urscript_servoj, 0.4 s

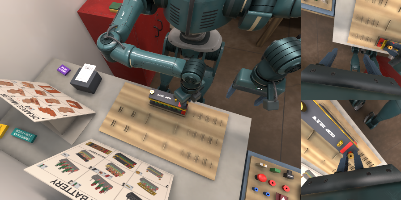R joints 85 3 -89 93 -95 91 -150, 381 76 120, 0 0 -100, -86 51 0, 18. L joints 132 62 -124 126 -72 83 56, 353 256 213, 0 0 -100, -1 -100 0, 80. Torso joints 397. Base. Camera 663 97 701, -37 -26 -89, -38 92 -11
servoj([1.4834, 0.0482, -1.5546, 1.6158, -1.6580, 1.5889, -2.6156]) # right
rq_move(214) # right
servoj([2.3119, 1.0892, -2.1655, 2.2021, -1.2641, 1.4530, 0.9842]) # left
rq_move(69) # left
set_torso([0.397])
set_base([0.000, 0.000, 0.0000])

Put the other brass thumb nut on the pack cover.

servoj([1.4780, 0.0503, -1.5594, 1.6100, -1.6632, 1.5825, -2.6227]) # right
rq_move(255) # right
set_base([0.000, 0.000, 0.0001])
